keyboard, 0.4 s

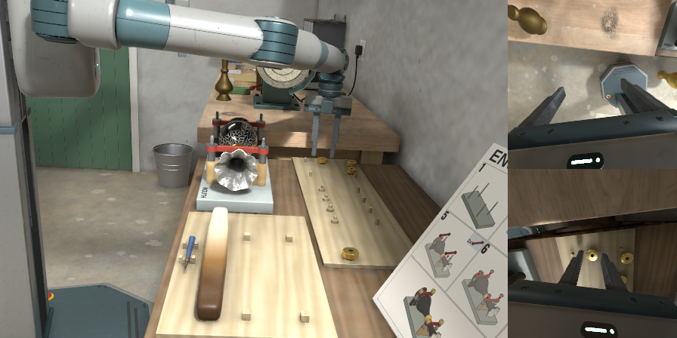R 222 393 1314, 0 100 0, 97 0 -24, 41. L -240 159 1629, 0 100 0, 27 0 -96, 128. Base. Camera 1237, 2 33 94, 100 -5 0

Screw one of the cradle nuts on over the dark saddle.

R> d1 f11
